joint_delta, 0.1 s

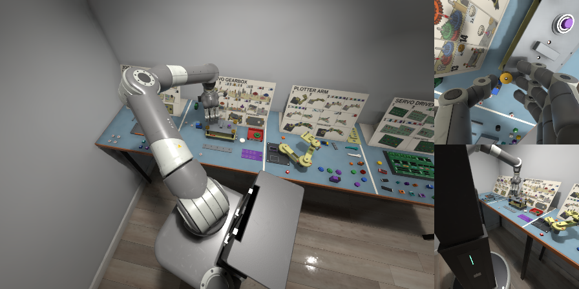R joints 25 65 -63 89 38 79 107, 326 -541 129, -2 2 -100, -63 77 3, 31, tips 0 -27 176, 30 25 178, 0 26 178, -30 25 178. Torso joints 866. Base. Head -64 56. Camera -28 93 873, 25 -50 -83, -90 -44 0

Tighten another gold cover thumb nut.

R529456546512459451302501t500499500i500500500m500500500r500500500 B500500500
